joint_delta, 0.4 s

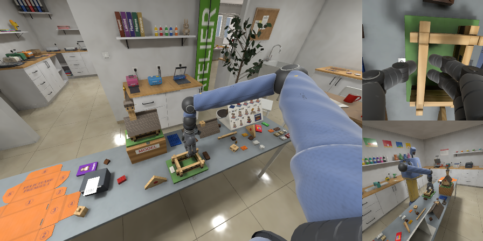R joints 99 39 -115 116 -71 1 -25, 649 -194 90, -5 0 -100, -99 -16 5, 20, tips 0 -22 176, 15 20 178, -15 20 178. Torso joints 677. Base. Camera 142 -25 767, 77 -18 -61, -23 -97 0

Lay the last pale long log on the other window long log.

R502501501502498502501506t500497500i500504500m500504500 B500500500
